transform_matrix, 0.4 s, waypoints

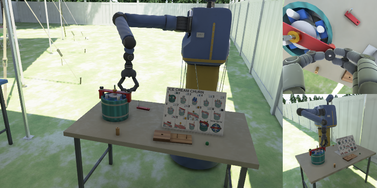R 729 -524 226, -3 -2 -100, -38 92 0, 20, tips 0 -25 159, 15 20 160, -15 16 160. Base. Camera 2317 -7 822, -91 -24 -35, -26 97 1
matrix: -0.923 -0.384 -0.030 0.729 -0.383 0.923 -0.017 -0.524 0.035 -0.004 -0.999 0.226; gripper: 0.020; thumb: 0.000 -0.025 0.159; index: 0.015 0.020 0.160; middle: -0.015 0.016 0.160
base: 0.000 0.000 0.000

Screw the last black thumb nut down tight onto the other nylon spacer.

matrix: -0.915 0.404 -0.026 0.726 0.404 0.914 -0.021 -0.525 0.015 -0.029 -0.999 0.225; gripper: 0.006; thumb: 0.000 -0.015 0.154; index: 0.015 0.012 0.157; middle: -0.015 0.012 0.158
base: 0.000 0.000 0.001
